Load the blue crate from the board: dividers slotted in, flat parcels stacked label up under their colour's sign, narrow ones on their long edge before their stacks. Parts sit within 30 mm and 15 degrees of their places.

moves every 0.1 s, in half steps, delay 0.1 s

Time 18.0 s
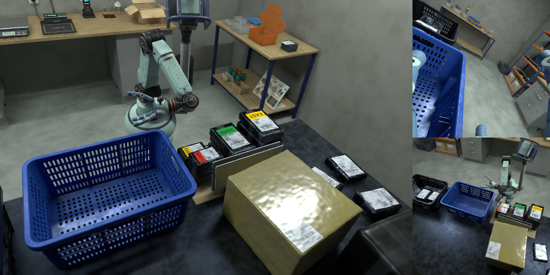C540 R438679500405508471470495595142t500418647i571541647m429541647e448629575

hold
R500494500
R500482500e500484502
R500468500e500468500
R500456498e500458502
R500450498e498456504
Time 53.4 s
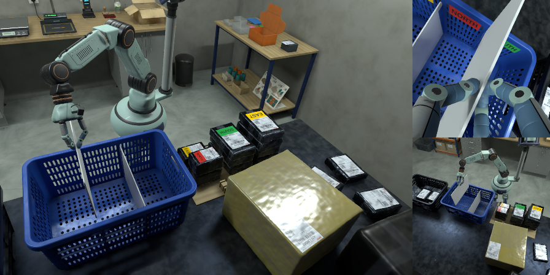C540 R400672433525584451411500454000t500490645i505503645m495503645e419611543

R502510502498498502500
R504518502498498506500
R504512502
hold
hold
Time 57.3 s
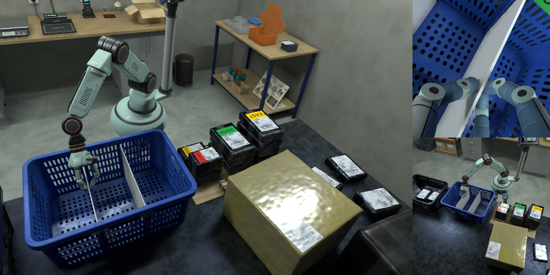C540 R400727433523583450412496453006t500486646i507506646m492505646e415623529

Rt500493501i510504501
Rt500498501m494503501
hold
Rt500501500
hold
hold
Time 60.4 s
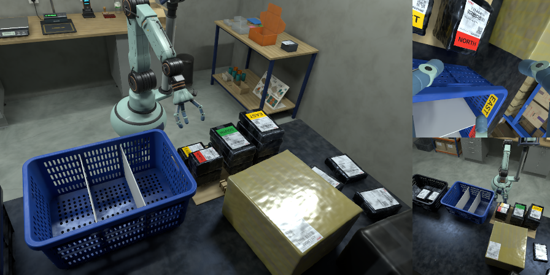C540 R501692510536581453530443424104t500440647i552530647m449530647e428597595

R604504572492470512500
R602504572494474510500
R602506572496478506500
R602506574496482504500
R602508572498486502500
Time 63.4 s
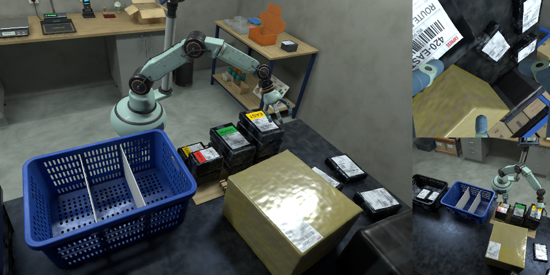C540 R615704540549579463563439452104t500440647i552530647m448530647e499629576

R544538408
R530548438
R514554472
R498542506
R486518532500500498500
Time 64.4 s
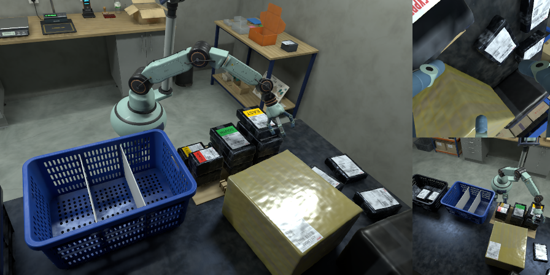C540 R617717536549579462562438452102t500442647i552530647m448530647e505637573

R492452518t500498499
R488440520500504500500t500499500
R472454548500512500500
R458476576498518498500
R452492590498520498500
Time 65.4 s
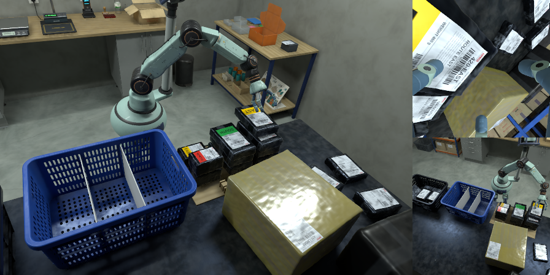C540 R596706571540576449546435439104t500440646i552530647m448530647e493621590

R448508596498522498500
R448506596498522498500
R446506596498522500500
R458504576498518500500
R482504536
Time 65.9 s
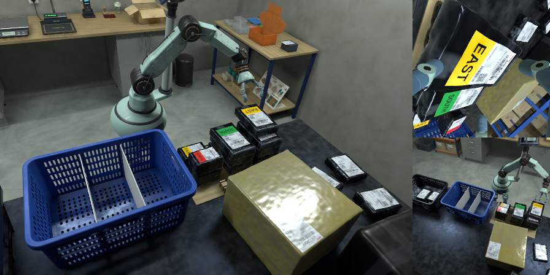C540 R579708598529574439531433433104t500440646i552530647m448530647e491620605

hold
hold
hold
hold
R498526508484500494500
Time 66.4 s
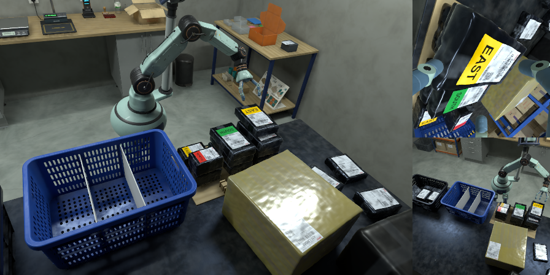C540 R579708599528574439531433433104t500440646i552530647m448530647e491621606

R496554516468500486500
R496566522462500482500
R496566520462498482500
R498560510464498484500
R504554496466500486500
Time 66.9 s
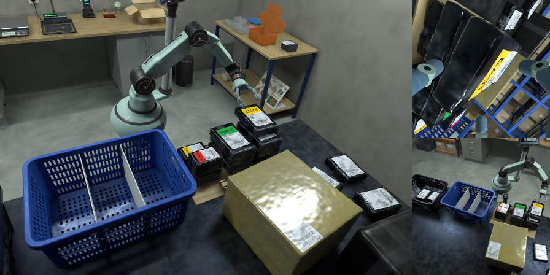C540 R578723602537546419519411458104t500440646i552530647m448530647e501635618

R514534474478500490500
R520514456488498494500
R518502452
R516500458
R512500474
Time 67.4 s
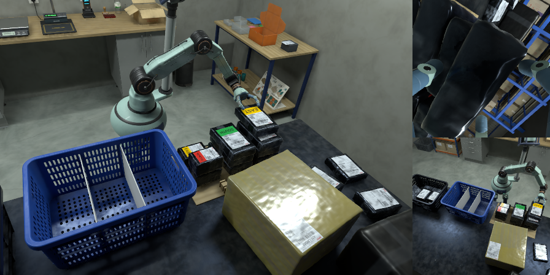C540 R582728593540534415514406469104t500440646i552530647m448530647e506642617

R504500492
hold
hold
Rt500513500i490494500m510494500
hold
Ri490494500m510494500
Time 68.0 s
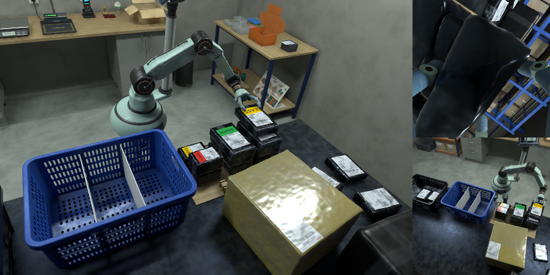C540 R583728591540534415514406469088t500449647i545526647m455526647e507642615

Rt500499500i490494500m510494500
Rt500491500i490494500m510494500
Ri490494500m510494500
Ri489493500m511493500
Ri489493500m511493500
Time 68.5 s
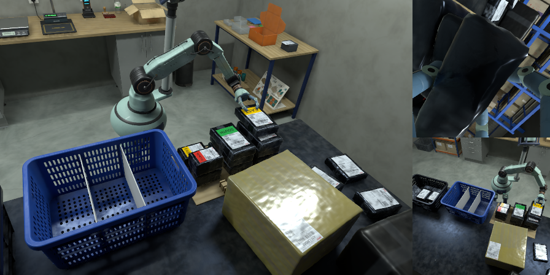C540 R583727591540534415514406469075t500442647i534521647m467521647e506642615

Rt500509500i492494498m508494498
Rt500526497i476484489m524484489
Rt500540491i463476476m537475476
Rt500540489i463473473m537473473
R500484498t500539488i470472476m530472476
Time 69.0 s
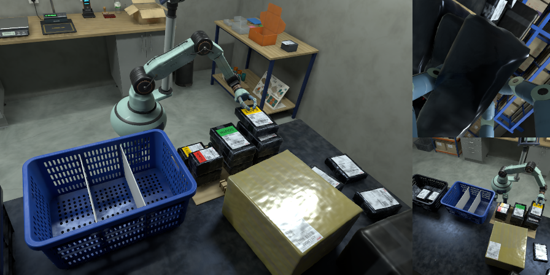C540 R583727591540533414513405470046t500453645i511520641m489520641e507642616

R500452498i482474484m518474483
R502424492508500504500m517475484
R506412480510500504500
R508406468512500506500
R512400458516498508500
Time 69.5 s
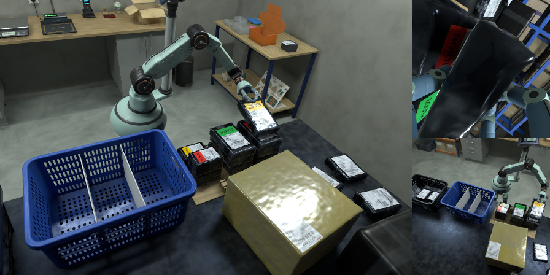C540 R584711588539538416516407466036t500454645i505515639m494515640e501633612

R508402450516496506500
R498408440514498506500
R482416434512498506500
R466428428512498506500
R452440424510498506500
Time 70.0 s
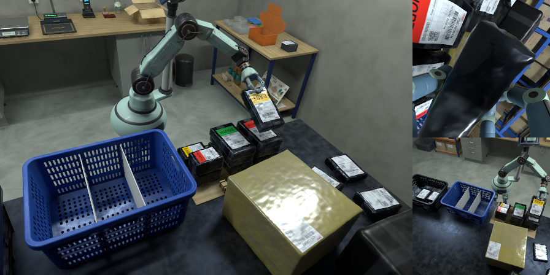C540 R584687573538553424524415452036t500454645i505515639m494515640e487616598

R442452424510500506500
R436460426510502504500
R432466426508500504500
R428472426506500504500
R426476426506502504500
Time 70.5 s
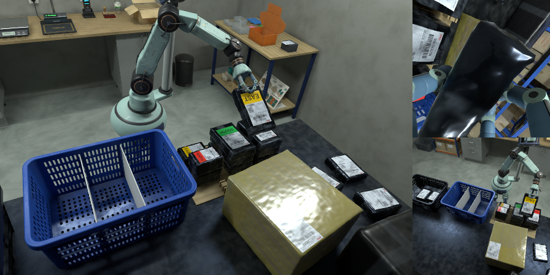C540 R566675549536563432529423444036t500454645i505515640m494515640e462603585

R426476426508502504500
R426474426508500506500
R426474428506500506500
R426476428506502504500
R426476426506502504500
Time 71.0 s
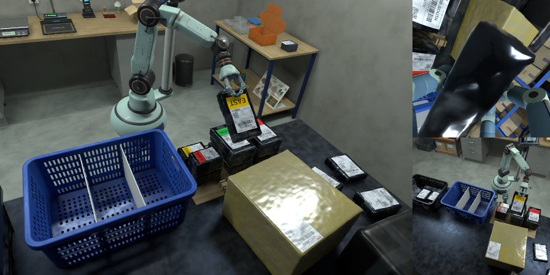C540 R546670529533571437532429437036t500454645i505515640m494515640e443598582

R428474428506500504500
R426476428508500504500
R424478430506502504500
R422480430506502504500
R420484432506502504500
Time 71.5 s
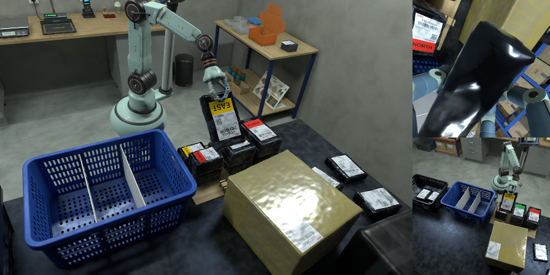C540 R526664508530577443534436432036t500454645i505515640m494515640e433597587

R418486434504500504500
R416490436502500504500
R414492440502500504500
R412496440504502504500
R412498442
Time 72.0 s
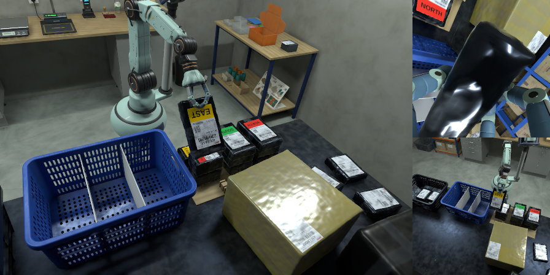C540 R505662492528580447536440429036t500454645i505515640m494515640e431597591

R410502446502500502500
R408504448502500504500
R408504448
R410506450500500502500
R414506454
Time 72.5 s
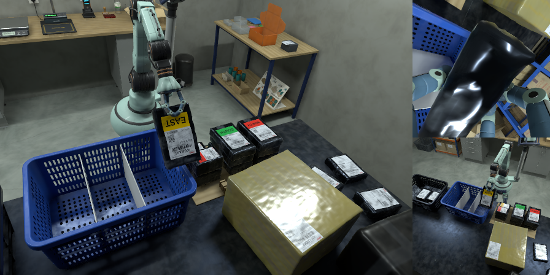C540 R481663476527582449537443427036t500454645i505515640m494515640e435597590

R418506456502502502500
R426504460
R438504466
R456500474500500502500
R474500486
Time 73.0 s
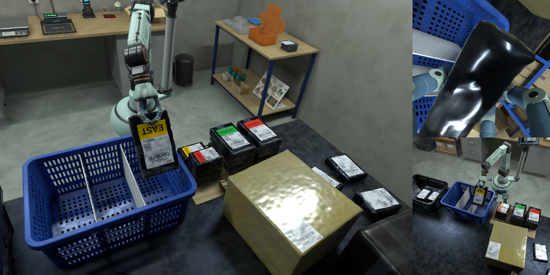C540 R461665465526583451537444426036t500454645i505515640m494515640e438598583

hold
R498498502
hold
hold
R504540492
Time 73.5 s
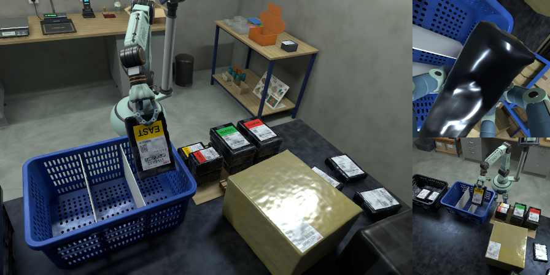C540 R459666464525583451538445426036t500454645i505515640m494515640e438598581

R510582484
R512598482
R512596484
R510596484
R510598484
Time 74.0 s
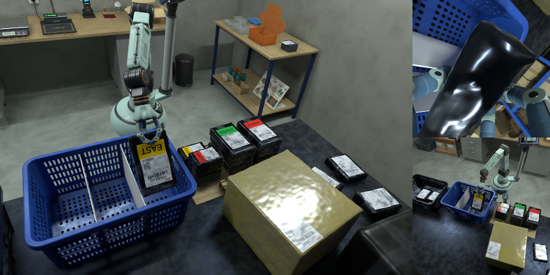C540 R461688459525583451538445426036t500454645i505515640m494515640e439600571

R512596484
R512594484
R510592484
R508590486
R506570488
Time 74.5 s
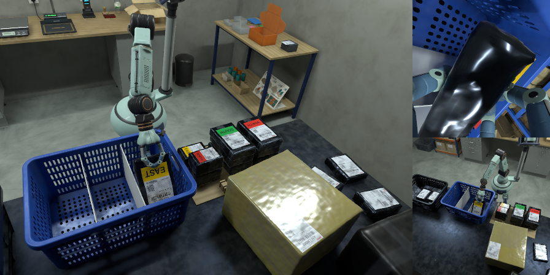C540 R464715454525583451538445425036t500454645i505515640m494515640e442606554

R504546494
R502532498
R502528498
R502516498
hold
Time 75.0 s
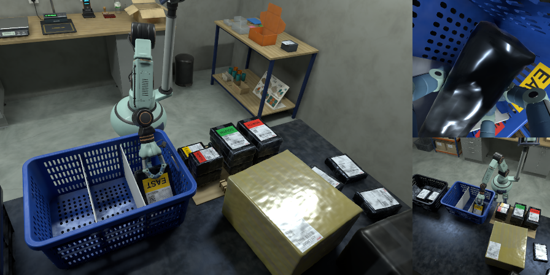C540 R465728453525583451538445425036t500454645i505515640m494515640e444611544

hold
hold
hold
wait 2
R502494500
hold
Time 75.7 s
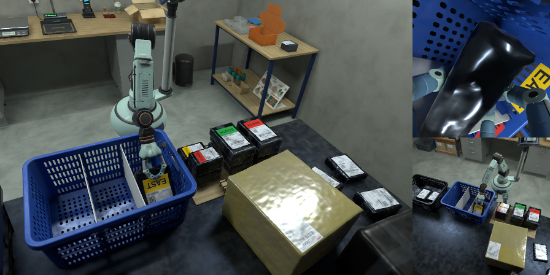C540 R465728453525583451538445426036t500454645i505515640m494515640e444612543

R500496500
hold
R500498500500500500500t500529492i485486487m516486487
R500500498t500510499i495494497m505494497
R502502496t500499500i501500500m499500500
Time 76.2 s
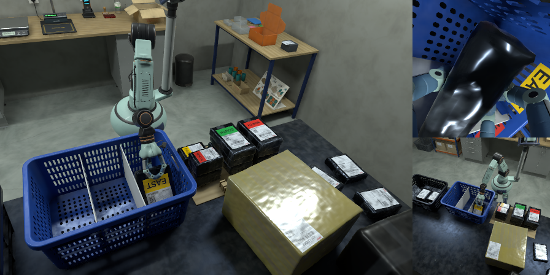C540 R465728453525584451538445425037t500454645i505515640m494515640e444612543

R502502496t500497500i503501500m497501500
R502502498t500496500i504502500m496502500
R502504498t500485500i528513505m472513505
R502504496t500469499i543516507m458516506
R502504496t500465497i551519505m451519505
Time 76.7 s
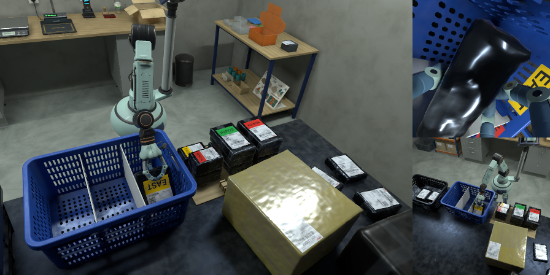C540 R466729452525583451538445426063t500441646i519522644m480522644e444613542

R502506496t500475496i537513501m464513501
R502506496t500492499i521508499m479508499
R502506498i509503499m491503499
R502506498t500505503
R502506496t500506504
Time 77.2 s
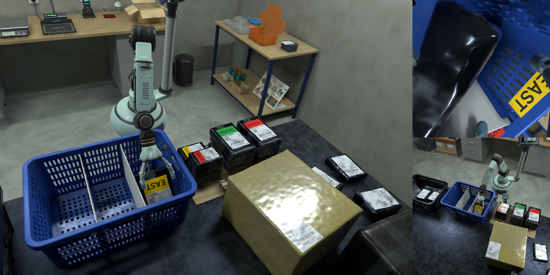C540 R466730451525583451538445426142t500410643i564538647m436538647e444613541

R502506494t500508504
R502508498t500509504
R498518508t500508503
R492530518
R490538524
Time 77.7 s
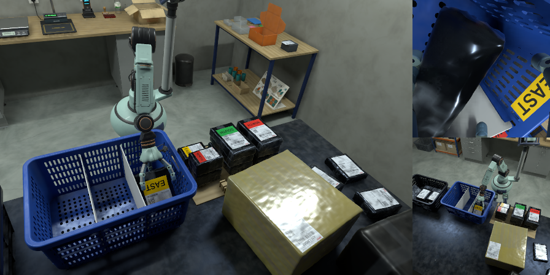C540 R466734452525583451538445426139t500418647i565538647m435538647e445615539

R490540524
R490542520
R492542518502498500500
R492542518t500501500
R492542516500500500500
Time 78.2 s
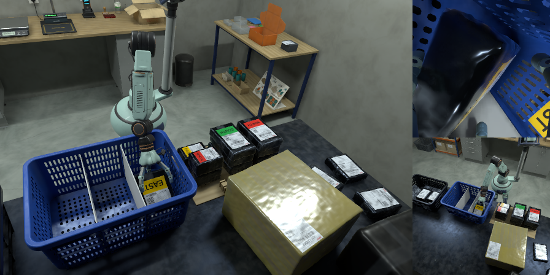C540 R463744457525583451538445426138t500420647i565538647m435538647e445618535

R492544514t500500499
R494542514t500501500
R496538510t500501501
R498534506
R500530504t500504502
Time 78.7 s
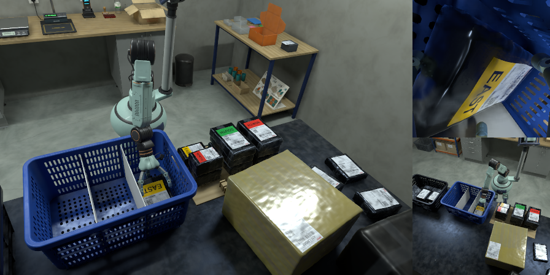C540 R461756461525583451538445426140t500418646i565538647m435538647e445624528

R500526504
R500514502
hold
R500500500
hold
hold
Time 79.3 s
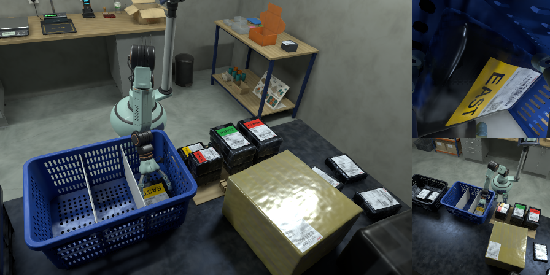C540 R461761462525583451538445426139t500418647i565538647m435538647e445627525

R498500506t500503501i499499500m501499500
R496500512t500502500
R494498514
R492498514t500503500i503502500m497501500
R492494516
R492482516
